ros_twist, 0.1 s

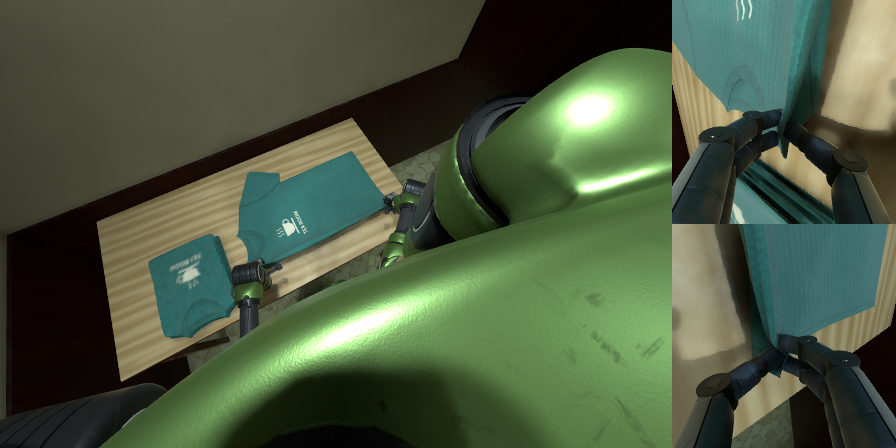R 348 -473 67, 60 -4 -80, 80 -5 60, 0, tips 0 -9 144, 12 3 146, -12 3 146. L 382 138 67, 60 -3 -80, -80 5 -60, 0, tips 0 7 145, 12 -10 147, -12 -10 147. Base. Camera 79 -30 975, 31 -19 -93, -52 -85 0

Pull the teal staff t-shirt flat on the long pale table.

right_twist: {linear: {x: -0.039, y: 0.009, z: -0.041}, angular: {x: 0.01, y: 0.08, z: 0.02}}
right_gripper: {position: 0.000}
right_thumb: {thumb_x: 0.000, thumb_y: 0.000, thumb_z: 0.000}
right_index: {index_x: 0.000, index_y: 0.000, index_z: 0.000}
right_middle: {middle_x: 0.000, middle_y: 0.000, middle_z: 0.000}
left_twist: {linear: {x: -0.034, y: 0.001, z: -0.038}, angular: {x: 0.00, y: 0.00, z: 0.00}}
left_gripper: {position: 0.000}
left_thumb: {thumb_x: 0.000, thumb_y: 0.000, thumb_z: 0.000}
left_index: {index_x: 0.000, index_y: 0.000, index_z: 0.000}
left_middle: {middle_x: 0.000, middle_y: 0.000, middle_z: 0.000}
cmd_vel: {linear: {x: 0.000, y: 0.000}, angular: {z: 0.00}}
